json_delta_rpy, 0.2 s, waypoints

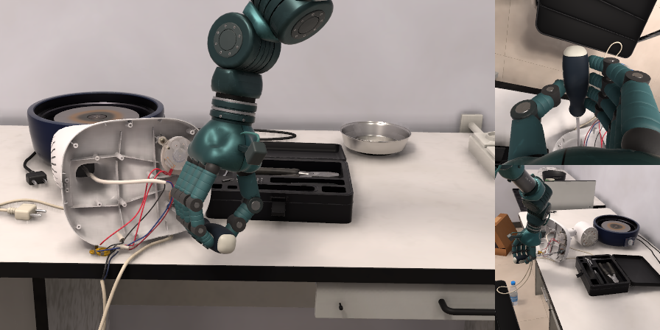R 378 439 89, -22 15 -96, -35 91 22, 24, tips 0 -23 144, 35 19 146, 12 20 146, -12 18 146, -35 16 146. Camera -571 403 510, 94 -1 -33, 0 -100 2

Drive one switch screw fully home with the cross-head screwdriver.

{"arm": {"position": {"x": 1.7, "y": -2.0, "z": 0.3}, "rotation": {"roll": 10.7, "pitch": 4.8, "yaw": -0.9}, "grip": 0.07, "thumb": {"thumb_x": 0.0, "thumb_y": 28.5, "thumb_z": -12.7}, "index": {"index_x": 0.0, "index_y": -12.4, "index_z": -4.2}, "middle": {"middle_x": 0.0, "middle_y": -13.5, "middle_z": -4.5}, "ring": {"ring_x": 0.0, "ring_y": -10.5, "ring_z": -3.4}, "little": {"little_x": 0.0, "little_y": -10.1, "little_z": -3.7}}}
